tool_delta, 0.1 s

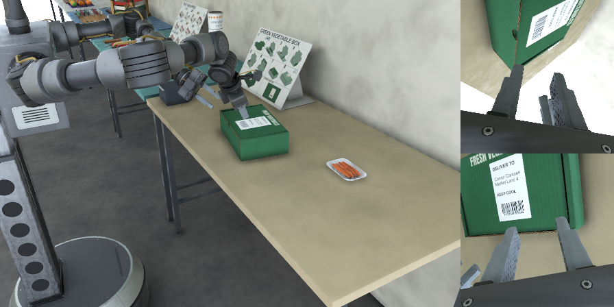R 21 512 1195, 26 84 47, 33 38 -86, 40. L -77 535 1335, 76 51 -40, 61 -77 19, 30. Base. Camera 1517, -2 49 87, 100 3 0

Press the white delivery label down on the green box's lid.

done
